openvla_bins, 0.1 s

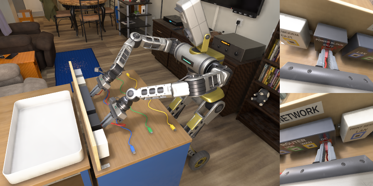R -289 4 1123, -71 69 13, -39 -55 74, 11. L -179 154 922, -71 70 13, -40 -54 74, 11. Base. Camera 1543, 1 -81 -59

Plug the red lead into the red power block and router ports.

128 128 128 128 128 128 82 128 128 128 128 128 128 83 128 128 128
